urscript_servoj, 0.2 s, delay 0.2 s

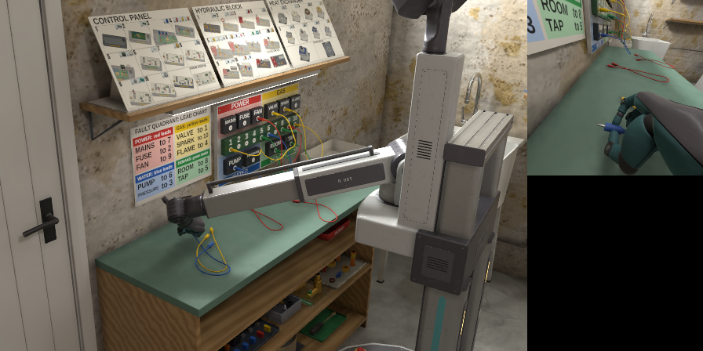R joints -32 76 291 -44 -91 157, 760 253 28, 49 -15 -86, -33 -94 -2, 0, tips 17 36 105, 22 57 104, 7 32 75, -8 29 69, -17 30 59. Torso joints 688. Base. Camera -468 1754 1027, 48 -80 -37, -85 -52 2
servoj([-0.5514, 1.3179, 0.291, -0.7607, -1.5835, 2.7444])
rq_move(255)
set_thumb([0.017, 0.036, 0.105])
set_index([0.022, 0.057, 0.104])
set_middle([0.007, 0.032, 0.075])
set_ring([-0.008, 0.029, 0.069])
set_little([-0.017, 0.030, 0.059])
set_torso([0.688])
set_base([0.000, 0.000, 0.0000])

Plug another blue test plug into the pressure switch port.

servoj([-0.6301, 1.3596, 0.249, -0.9851, -1.6420, 2.8282])
rq_move(254)
set_thumb([0.018, 0.038, 0.102])
set_index([0.020, 0.053, 0.101])
set_middle([0.007, 0.032, 0.073])
set_ring([-0.008, 0.029, 0.064])
set_little([-0.017, 0.031, 0.060])
set_base([0.000, 0.000, 0.0001])
